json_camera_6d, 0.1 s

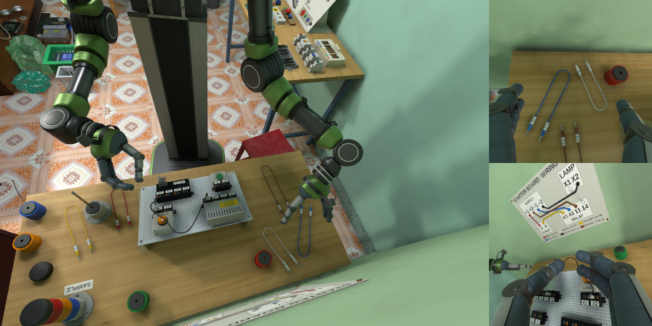R -277 45 561, 58 81 -12, -81 58 0, 16, tips 0 -17 145, 12 16 146, -12 16 147. L 196 173 716, -8 88 46, -97 3 -23, 126, tips 0 75 145, 12 -74 147, -12 -74 147. Base. Camera 801, 13 -50 -86
{"right": {"position": [-0.277, 0.045, 0.561], "rotation": [-0.070, -0.096, -0.993, -0.814, 0.581, 0.001], "gripper": 0.016, "thumb": [0.000, -0.017, 0.145], "index": [0.012, 0.016, 0.146], "middle": [-0.012, 0.016, 0.147]}, "left": {"position": [0.196, 0.173, 0.716], "rotation": [0.213, 0.466, -0.859, -0.974, 0.029, -0.226], "gripper": 0.126, "thumb": [0.000, 0.075, 0.145], "index": [0.012, -0.074, 0.147], "middle": [-0.012, -0.074, 0.147]}, "base": [0.000, 0.000, 0.000]}

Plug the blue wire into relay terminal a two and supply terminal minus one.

{"right": {"position": [-0.281, 0.058, 0.584], "rotation": [-0.071, -0.096, -0.993, -0.814, 0.581, 0.002], "gripper": 0.016, "thumb": [0.000, -0.017, 0.145], "index": [0.012, 0.016, 0.146], "middle": [-0.012, 0.016, 0.147]}, "left": {"position": [0.192, 0.187, 0.739], "rotation": [0.213, 0.466, -0.859, -0.974, 0.030, -0.226], "gripper": 0.126, "thumb": [0.000, 0.075, 0.145], "index": [0.012, -0.074, 0.147], "middle": [-0.012, -0.074, 0.147]}, "base": [0.000, 0.000, 0.000]}
